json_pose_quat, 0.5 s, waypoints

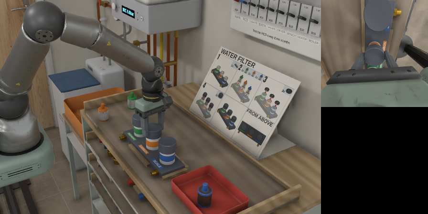R 446 -216 103, 0 0 -100, -99 -16 0, 58. Camera -64 -1145 752, 44 76 -47, 86 -50 0
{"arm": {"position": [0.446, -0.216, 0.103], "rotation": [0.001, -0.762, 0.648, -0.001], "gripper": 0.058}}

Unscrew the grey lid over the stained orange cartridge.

{"arm": {"position": [0.446, -0.216, 0.102], "rotation": [0.001, -0.879, 0.477, -0.001], "gripper": 0.073}}
